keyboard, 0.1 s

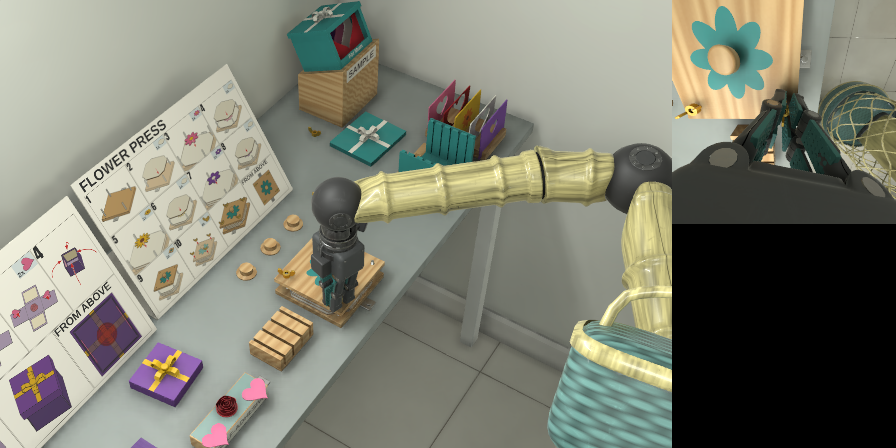R 4 1275 1055, 1 100 0, 64 0 -76, 7. Base. Camera 2143, 0 72 69, 100 0 0

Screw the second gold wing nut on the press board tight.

> e4 x7
